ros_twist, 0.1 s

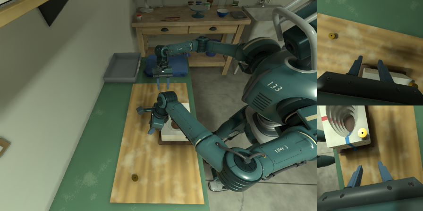R 526 -196 141, -2 32 -95, 100 5 -1, 44. L 584 94 153, 37 -1 -93, -2 -100 0, 44. Base. Camera 516 463 749, 4 -64 -76, -100 -2 -4

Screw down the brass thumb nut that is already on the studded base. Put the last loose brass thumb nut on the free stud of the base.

right_twist: {linear: {x: -0.014, y: 0.094, z: 0.004}, angular: {x: -0.21, y: -0.05, z: 1.39}}
right_gripper: {position: 0.044}
left_twist: {linear: {x: 0.080, y: 0.210, z: -0.088}, angular: {x: -0.02, y: 0.23, z: 0.48}}
left_gripper: {position: 0.044}
cmd_vel: {linear: {x: 0.000, y: 0.000}, angular: {z: 0.00}}
